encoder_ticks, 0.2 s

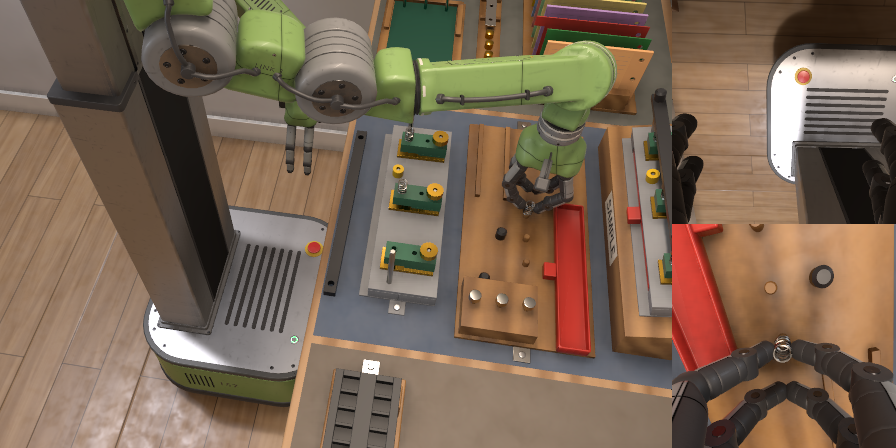R joints -13 5 51 36 143 112 -14, 551 -90 858, 0 0 -100, -98 18 0, 10, tips 18 -13 146, 18 12 146, -18 7 146, -18 -4 146. L joints -22 -31 -10 93 164 61 -85, 127 180 602, 0 0 -100, 0 -100 0, 126, tips 18 74 147, 18 -74 147, -18 -74 147, -18 74 147. Torso joints 778. Base. Camera 357 -750 1692, -10 55 -83, 99 17 -1
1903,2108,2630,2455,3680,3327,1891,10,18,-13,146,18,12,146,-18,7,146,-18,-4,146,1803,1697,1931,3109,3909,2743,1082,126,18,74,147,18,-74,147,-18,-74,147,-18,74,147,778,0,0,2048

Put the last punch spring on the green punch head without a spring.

1914,2022,2715,2498,3647,3389,1847,0,18,-7,144,18,3,143,-18,-2,142,-18,6,142,1800,1697,1931,3110,3909,2743,1085,126,18,74,147,18,-74,147,-18,-74,147,-18,74,147,778,0,0,2048
